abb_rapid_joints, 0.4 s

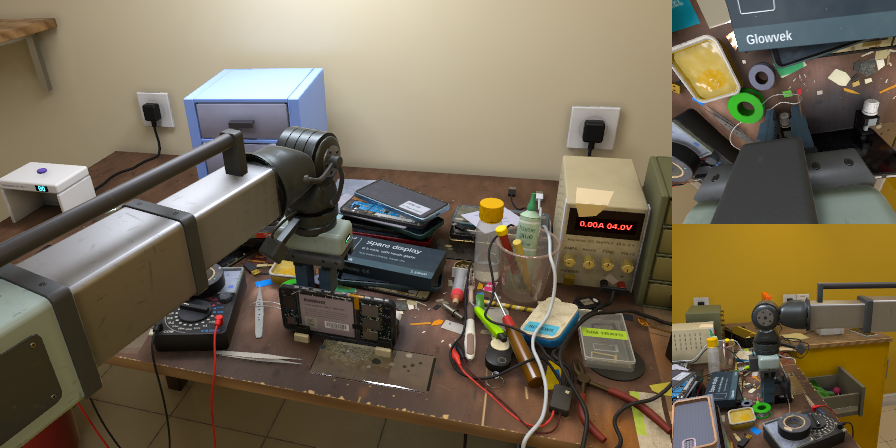R joints -76 89 111 111 1 -89 -11, 216 702 24, -2 0 -100, 100 -4 -2, 22. Camera 464 88 512, -29 83 -49, 95 29 -6
MoveAbsJ [-76.4,89.4,110.9,110.9,1.1,-89.5,-11.3], vmax, fine, tool0;
g_MoveTo 21.5;

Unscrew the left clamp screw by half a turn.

MoveAbsJ [-82.2,88.4,106.3,106.3,-17.7,-87.0,-4.7], vmax, fine, tool0;
